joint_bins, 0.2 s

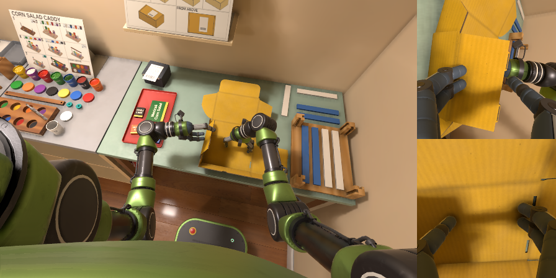R joints -15 13 76 39 -80 99, 525 -34 19, 0 -1 -100, 3 -100 1, 90, tips 0 -54 145, 12 53 147, -12 53 147. L joints 16 -3 90 95 -88 78, 502 111 141, 34 -75 -56, 8 -57 82, 60, tips 0 40 146, 12 -37 147, -12 -37 147. Torso joints 755. Base. Camera 93 15 891, 45 10 -89, 21 -98 0

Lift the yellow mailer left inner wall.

128 128 128 128 128 128 189 128 128 128 128 128 127 128 128 128 128 128 128 128 128 128 120 128 127 128 128 128 128 128 128 128 128 128 128 128
